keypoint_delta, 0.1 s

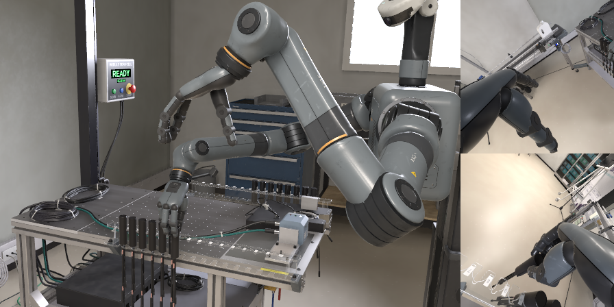R -139 499 1255, 0 100 0, -36 0 -93, 17, tips 17 29 123, 25 63 125, 6 62 124, -14 43 56. L -50 156 851, 0 100 0, 97 0 -22, 96, tips 17 13 122, 29 -106 123, 6 -107 125, -18 -107 121. Base. Camera 570, 1 21 98, 100 -3 0

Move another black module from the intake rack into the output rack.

R497466497497501482506500510t503524492i499485495m500488495r500500500 L501500500499500500499499500 B500500500
